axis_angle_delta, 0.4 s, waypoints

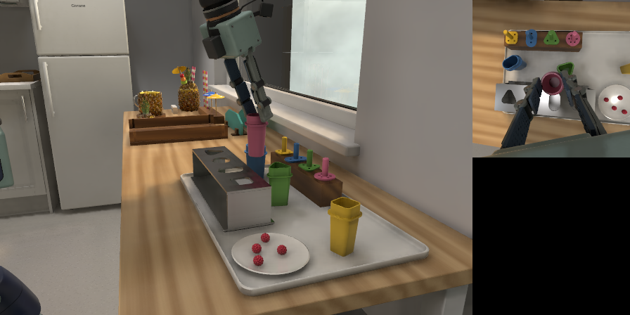R 531 -116 205, 40 -1 -92, -1 -100 1, 39. Camera 64 -686 323, 57 77 -29, 81 -59 -1

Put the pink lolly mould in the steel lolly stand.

position: -2.7 7.6 -0.7; rotation: 0.18 0.18 0.97 3.9; gripper: 3.6
